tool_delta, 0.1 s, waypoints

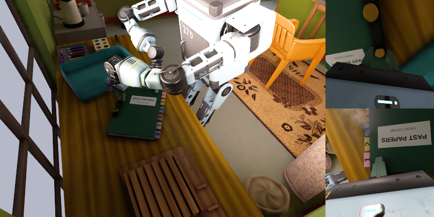R -16 757 850, 4 82 -58, -100 1 -5, 0. L -212 746 776, -1 100 2, -86 -2 51, 35. Base. Camera 813, 2 73 68, 100 -2 0

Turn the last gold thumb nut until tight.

R499501502500499500500 L500500500500500422500 B500500500
